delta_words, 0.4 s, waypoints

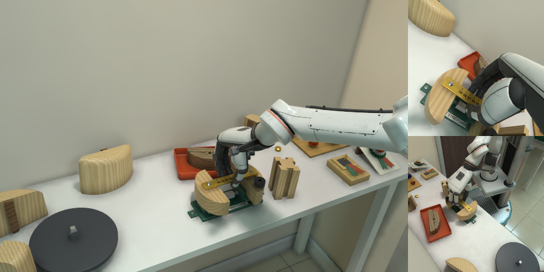R 123 781 926, 0 100 1, -50 -1 87, 21, tips 22 45 177, 34 88 177, 9 87 178, -14 61 80, -31 60 72. Base. Camera 1681, 4 57 82, 100 -6 0

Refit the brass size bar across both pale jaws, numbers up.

R left 2 down 2 near 2 tipaway 0 close 15t499510497i499497499m499497499r499500499l501499501 B500500500
